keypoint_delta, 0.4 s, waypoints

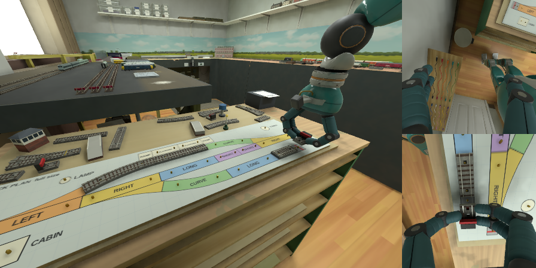R 273 212 338, -1 100 2, -42 -2 91, 21, tips 0 -21 129, 12 17 130, -12 17 130. L -388 -89 -228, 0 100 0, 79 0 61, 126, tips 0 75 145, 12 -74 147, -12 -74 147. Base. Head -43 30. Camera 253, 0 49 87, 100 0 0

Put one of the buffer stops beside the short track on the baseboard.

R495513497493499513505499487t500508496i500493497m500493497 L500500500 B500500500 E501500
